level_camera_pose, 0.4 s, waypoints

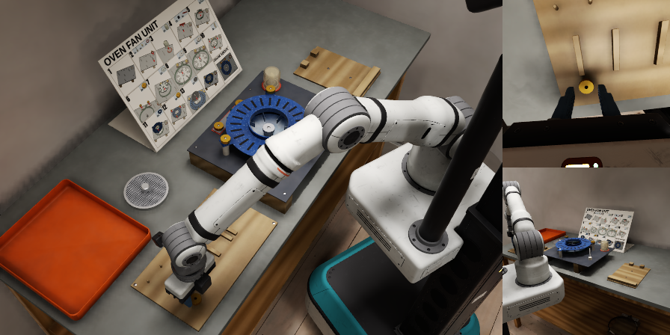R -127 1122 514, 0 100 0, 60 0 80, 38. Base. Camera 1170, 0 79 61, 100 0 0
R468781379500600500560500580038 B500500500

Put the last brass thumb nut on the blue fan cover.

R468787378500600500560500580038
